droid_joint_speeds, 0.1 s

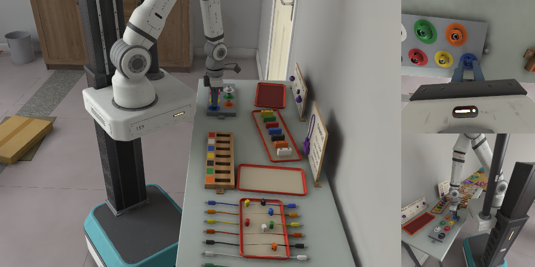R joints -85 32 139 -1 9 24, 87 335 49, 0 -1 -100, 88 -47 0, 21. Torso joints 522. Base. Camera 1222 -523 846, -68 47 -56, 57 82 0

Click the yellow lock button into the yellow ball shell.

[0.05, -0.33, 0.04, 0.01, 0.28, -0.11, 0.81, -0.001, 0.000, 0.000, 0.00]
